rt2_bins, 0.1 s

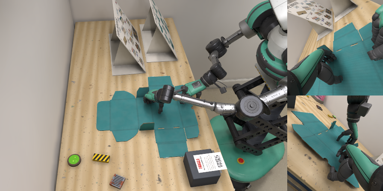R 504 78 15, 17 2 -99, 97 18 17, 24, tips 20 20 106, 16 74 108, 6 44 75, -10 40 66, -21 39 60. L 666 81 17, 1 0 -100, -31 95 -1, 62, tips 15 -9 124, 22 -85 125, 4 -86 125, -12 -85 121, -27 -87 109. Base. Camera 843 916 1001, -9 -68 -73, -99 12 2

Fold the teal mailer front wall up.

0 128 128 129 128 128 128 233 128 128 128 128 128 128 128 128 128 128 128 128 128 128 128 128 128 128 128 128 128 95 128 128 128 127 129 128 128 128 128 128 128 128 128 128 128 128 128 128
